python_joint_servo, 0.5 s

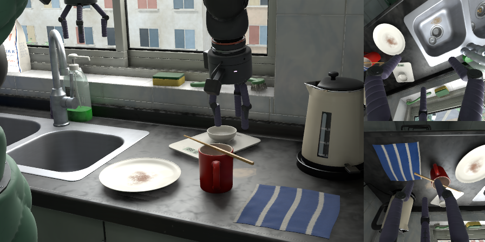R joints 23 14 16 103 -26 31 -36, 492 -390 201, 18 1 -98, -51 85 -9, 51. L joints -15 48 -5 71 -20 72 23, 637 66 324, 0 0 -100, 0 100 0, 102. Torso joints 285. Camera -396 -698 505, 86 41 -31, 42 -91 -4
right.servo_j([0.410, 0.239, 0.287, 1.795, -0.458, 0.548, -0.633])
right.gripper.move(0.051)
left.servo_j([-0.270, 0.840, -0.085, 1.246, -0.356, 1.256, 0.400])
left.gripper.move(0.102)
torso.move(0.285)

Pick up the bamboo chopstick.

right.servo_j([0.480, 0.332, 0.279, 1.807, -0.280, 0.330, -1.241])
